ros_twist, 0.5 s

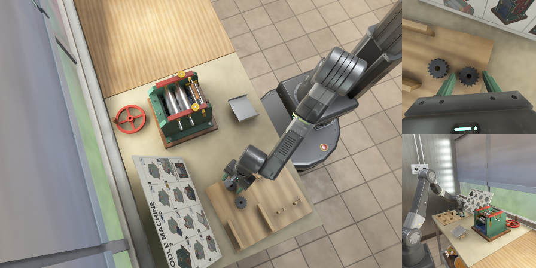R 590 250 28, 31 15 -94, 43 -90 0, 64. Base. Camera 729 362 1144, -9 -30 -95, -93 37 -3

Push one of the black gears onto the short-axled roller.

twist: {linear: {x: 0.002, y: 0.000, z: -0.005}, angular: {x: 0.00, y: 0.00, z: 0.00}}
gripper: {position: 0.024}
cmd_vel: {linear: {x: 0.000, y: 0.000}, angular: {z: 0.000}}
